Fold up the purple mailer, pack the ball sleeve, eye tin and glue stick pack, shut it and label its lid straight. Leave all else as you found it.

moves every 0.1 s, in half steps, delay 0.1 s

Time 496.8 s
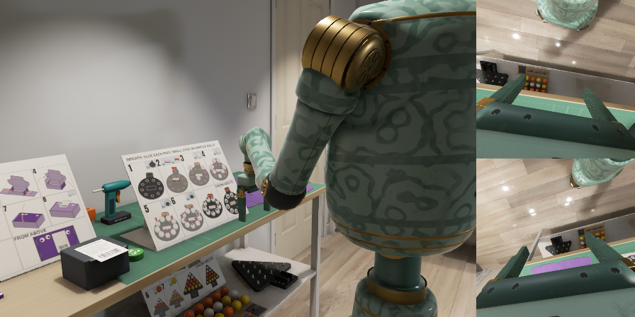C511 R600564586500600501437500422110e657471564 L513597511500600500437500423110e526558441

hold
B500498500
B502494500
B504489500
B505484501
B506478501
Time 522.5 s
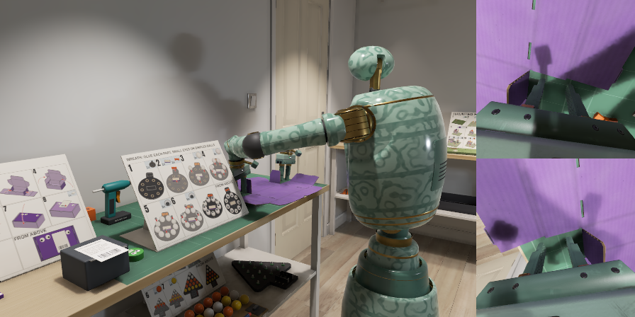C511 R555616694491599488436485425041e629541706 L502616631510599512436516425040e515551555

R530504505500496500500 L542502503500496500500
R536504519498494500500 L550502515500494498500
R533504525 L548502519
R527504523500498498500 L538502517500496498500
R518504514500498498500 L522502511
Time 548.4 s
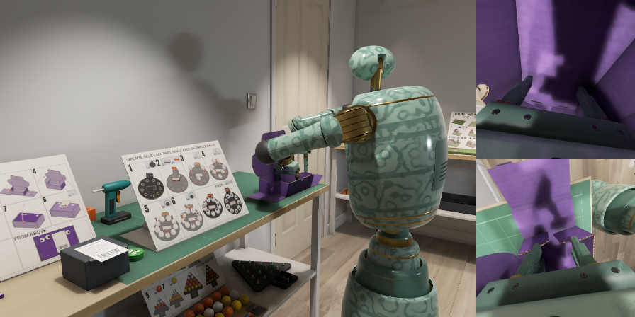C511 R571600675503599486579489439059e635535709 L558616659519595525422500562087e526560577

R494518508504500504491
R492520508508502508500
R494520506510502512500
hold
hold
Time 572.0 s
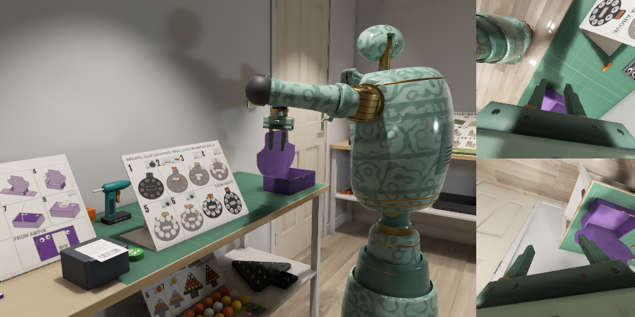C511 R612540706464589528481522404086e698514705 L537562600493600505405492531035e518505528

B507518516
B510527525
B513536532
B516543539
R498498498 B518549545
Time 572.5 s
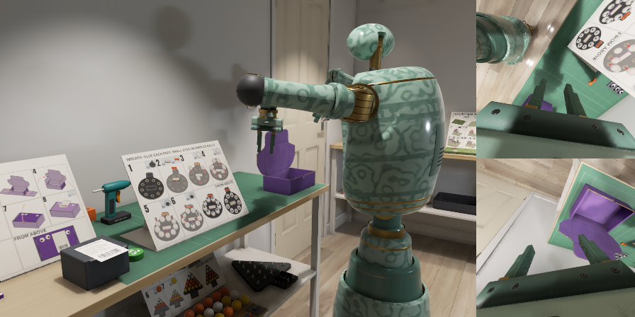C511 R588540695462589524490522403086e678514702 L523562582492600504403492522035e511505513

B519555550
B521560554
B522563557
B522565558
B522565559
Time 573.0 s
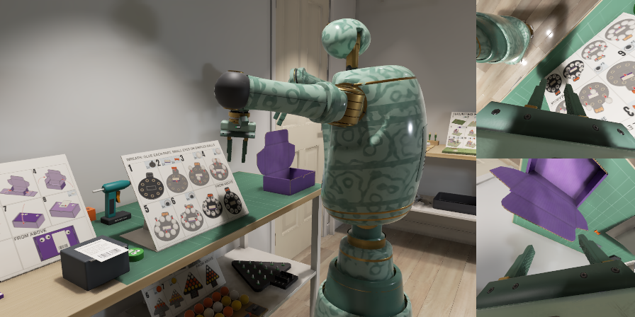C511 R538540662458589516509522403086e627514688 L496563538492600503400492503035e499505469

B522565559
B522563557
B521560553
B519555549
B518549545
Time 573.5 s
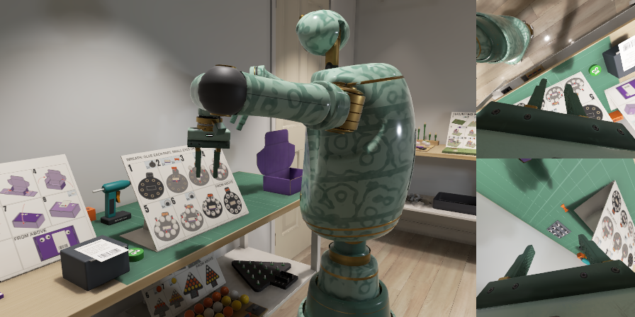C511 R493540616456589507530522407086e574514660 L478563486492600501402492481035e496505419

B516543539
B513536532
B510527525
B507518517
B504509508
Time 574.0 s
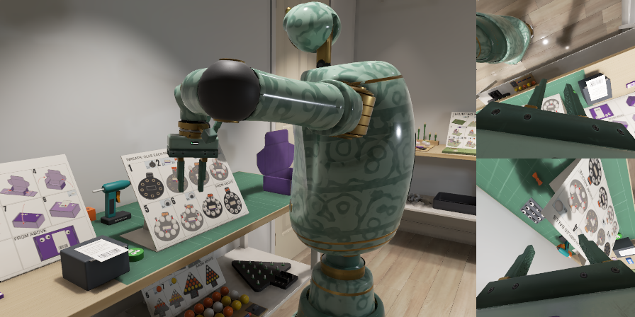C511 R471540584455589502541522412086e544514636 L473563454491600501405492469035e500505387

B502503503
B503502503
B505504506
B508506509
B512509512
